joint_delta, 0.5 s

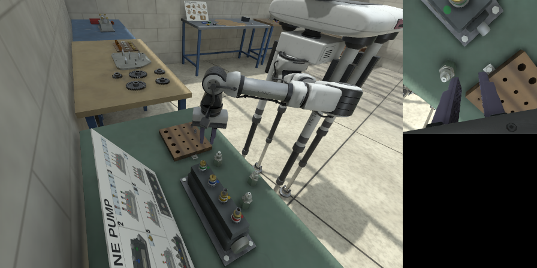R joints -60 104 85 104 75 91 82, 724 57 149, 0 0 -100, 80 -60 0, 25. Torso joints 584. Base. Camera 1063 439 596, -49 -60 -64, -81 58 8

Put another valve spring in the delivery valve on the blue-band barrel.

R579493527609516451321500
